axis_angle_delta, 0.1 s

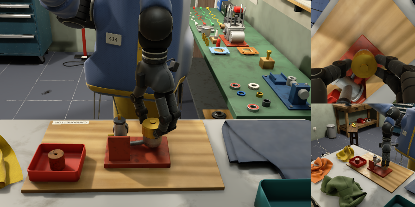R 587 202 102, 0 0 -100, 58 82 0, 46, tips 0 -34 176, 15 34 178, -15 35 178. Camera 1281 349 563, -85 -17 -49, -22 98 3

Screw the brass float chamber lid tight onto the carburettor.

position: 0.0 0.0 0.1; rotation: 0.05 0.11 -0.99 1.1; gripper: 4.7; thumb: 0.0 -0.2 0.0; index: 0.0 0.2 0.0; middle: 0.0 0.2 0.0
